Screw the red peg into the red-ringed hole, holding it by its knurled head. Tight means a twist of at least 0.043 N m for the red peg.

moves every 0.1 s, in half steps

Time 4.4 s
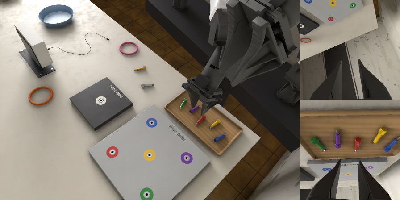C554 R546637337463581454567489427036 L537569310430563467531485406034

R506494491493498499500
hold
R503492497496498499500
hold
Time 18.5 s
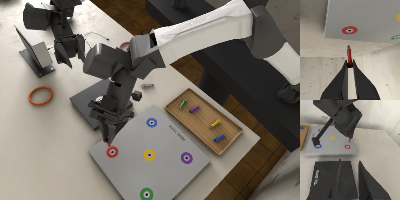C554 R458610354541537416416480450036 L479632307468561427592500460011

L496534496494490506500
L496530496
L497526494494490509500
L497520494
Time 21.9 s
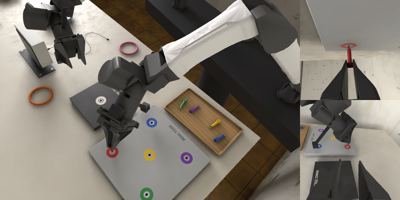C554 R458610354541537416416480450036 L480639306453558433582501443011

L469488526494608503500
L475492529496608504500
L484496531497604503500
L489498531499594501500
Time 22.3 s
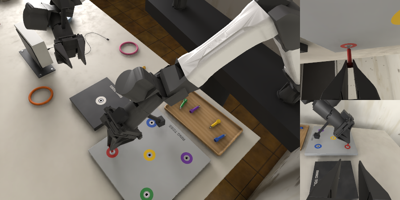C554 R458610354541537416416480450036 L479639307429557459551501414011

L496502527500582500500
L503506517503558497500
L510510507503536494500
L511512505
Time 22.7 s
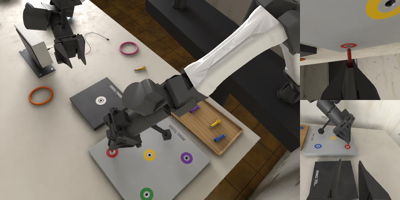C554 R458610354541537416416480450036 L479639307421557478527501404011

hold
hold
L510516515504526493500
L512520522504548493500
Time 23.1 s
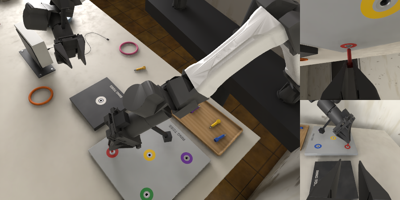C554 R458610354541537416416480450036 L479639307420557481523501403011

L515522531506570491500
L519524538506588491500
L525524543508598491500
L532524548510604493500
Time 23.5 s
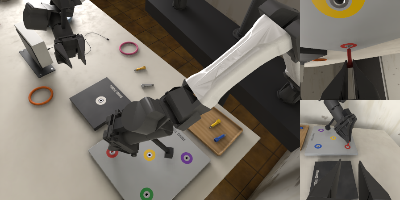C554 R458610354541537416416480450036 L479640308419558509489501401011

L538522545511602491500
L542520543513598490500
L542518538513586490500
L539514532511574491500
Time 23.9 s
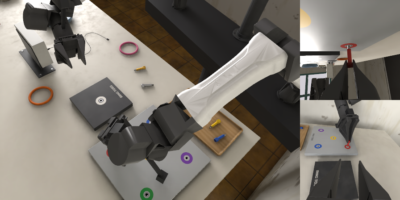C554 R458610354541537416416480450036 L480640309430558542450501414011

L526512519507552493500
L510510507504532496500
L507510504501518496500
hold
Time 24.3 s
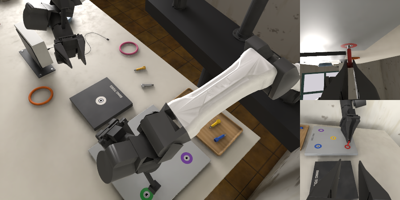C554 R458610354541537416416480450036 L480639309438557553436502423011

hold
L506510503500502497525
hold
L506508503
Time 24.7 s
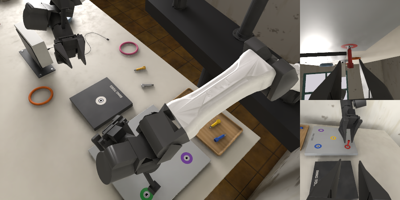C554 R458610354541537416416480450036 L480640309438558553436502424036

hold
L501504499501496499500
L480490481496466504500
L458470462490430510500
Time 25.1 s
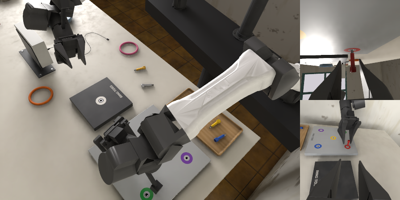C554 R458610354541537416416480450036 L481641310439558553437504423036

L450452448492390514500
L445444439493360521500
L462454436498338523500
L483464437499322521500
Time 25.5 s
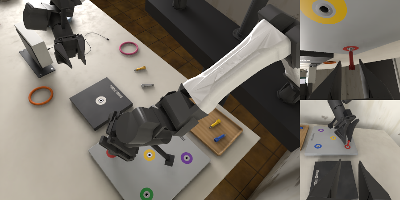C554 R458610354541537416416480450036 L480640309422561511488502401036

L505474441497316517500
L525484446496316510500
L543494455492322503500
L557504469489336495500
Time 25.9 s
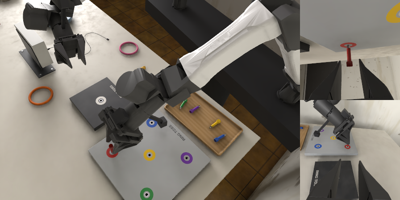C554 R458610354541537416416480450036 L480638307434559453559502420036

L560512481491356489500
L562518490493380485500
L541514498497414489500
L517512503500448492500
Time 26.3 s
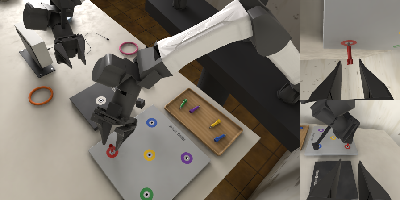C554 R458610354541537416416481450036 L480638306467558426592502460036

L513510504501472493500
L511510503
L514510500500492494500
L513508498
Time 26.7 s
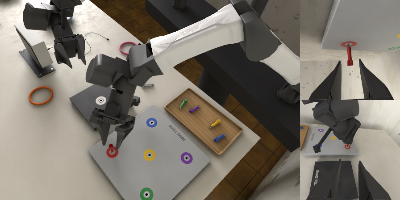C554 R458610354541537416416481450036 L481639307473560425594501467036

hold
L507506498499496499464
hold
hold
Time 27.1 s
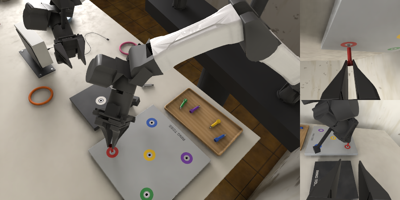C554 R458610354541537416416481450036 L480639307473560424594501467011

L508506497499498496500
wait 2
L483494500497530503500
L462484505496562507500
L451478514492602509500
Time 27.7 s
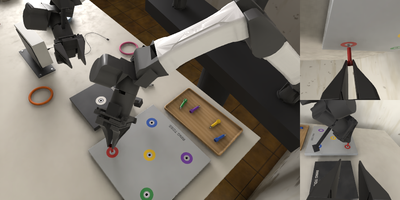C554 R458610354541537416416481450036 L481639307465559427591502458010

L448476525489634509500
L455482535487658507500
L468488547489672506500
L484496554492680506500
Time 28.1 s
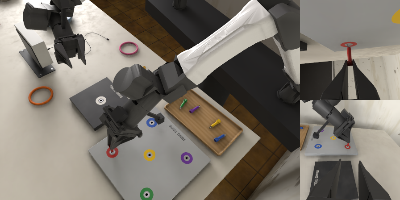C554 R458610354541537416416481450036 L480639307430559459551500414010

L501504562497682503500
L519514563504674501500
L534520560510662498500
L540520553513642496500
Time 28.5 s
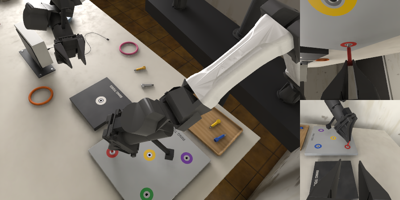C554 R458610354541537416416481450036 L479639308420558515482500402010

L540516545511620494500
L524508526507584496500
L504502507503544497525
L484490485499484501500
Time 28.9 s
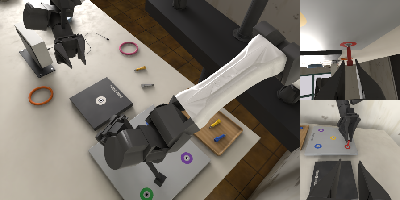C554 R458610354541537416416481450036 L479638309431558543447500415033

L470478465499432507500
L470474457500400511500
L464462445499386518500
L466458440499384521500
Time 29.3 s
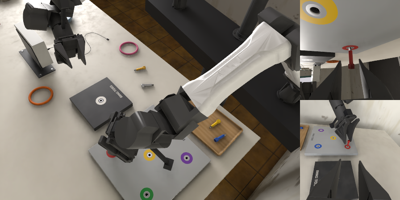C554 R458610354541537416416481450036 L480640308422560518479502402035

L478462442500386523500
L492470451502388518500
L508480457502388513500
L519488463500388508500
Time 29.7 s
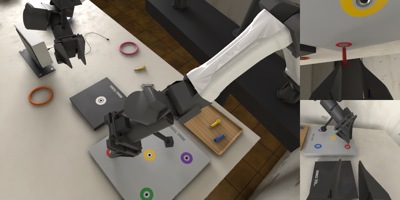C554 R458610354541537416416481450036 L480638305420557480526502403035

L531498466499386504500
L549512475497372497500
L563520483494360489500
L568522490493358485500
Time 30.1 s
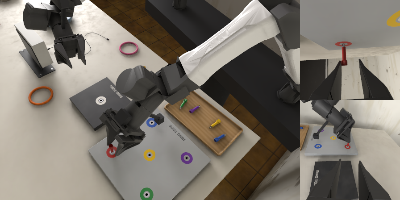C554 R458610354541537416416481450036 L481638305440557444570503429035

L568522493493370482500
L559518499495396482500
L545514502498426484464
R503500500 L528512505500458489500
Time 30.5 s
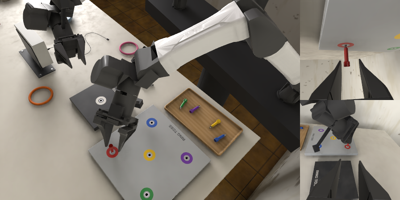C554 R458610354541537416416481450036 L482639306473558423595502468024

L513510507501482493500
L517512503500494489500
hold
hold
